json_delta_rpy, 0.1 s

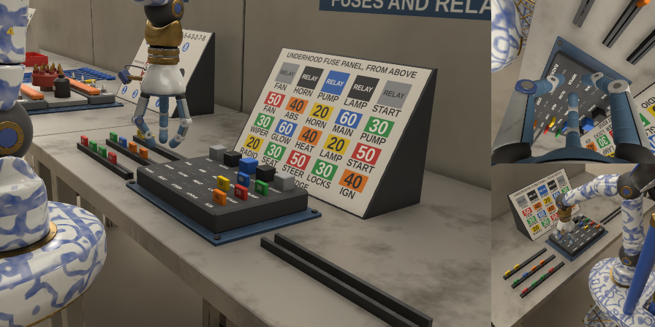R 389 89 980, -3 -1 -100, 100 -1 -3, 31, tips 0 -24 147, 20 12 146, -20 12 146. Base. Camera -113 -846 1258, 58 76 -29, 80 -60 3

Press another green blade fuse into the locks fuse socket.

{"arm": {"position": {"x": -2.7, "y": 22.1, "z": 0.1}}}
